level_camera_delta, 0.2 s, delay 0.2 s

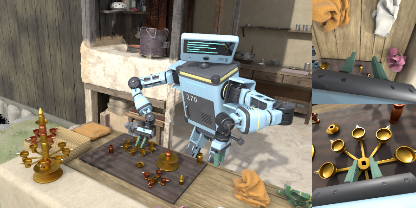R -73 861 1520, -32 69 -65, -90 0 44, 29. L 332 663 1052, 1 100 0, -67 1 -74, 43. Base. Camera 900, 2 34 94, 100 -5 0

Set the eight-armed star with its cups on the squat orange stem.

R515420485500501500472 L501500500500500500500 B500500500
